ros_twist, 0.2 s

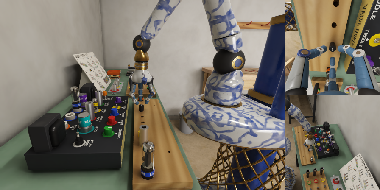R 407 -59 76, -1 0 -100, 91 -42 -1, 33, tips 0 -25 146, 21 12 147, -21 12 146. Base. Camera 435 577 318, -5 -95 -32, -100 5 1

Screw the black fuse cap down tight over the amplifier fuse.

twist: {linear: {x: -0.002, y: 0.006, z: -0.013}, angular: {x: 0.00, y: 0.00, z: 0.00}}
gripper: {position: 0.034}
thumb: {thumb_x: 0.000, thumb_y: 0.000, thumb_z: 0.000}
index: {index_x: 0.000, index_y: 0.000, index_z: 0.000}
middle: {middle_x: 0.000, middle_y: 0.000, middle_z: 0.000}
cmd_vel: {linear: {x: 0.000, y: 0.000}, angular: {z: 0.00}}
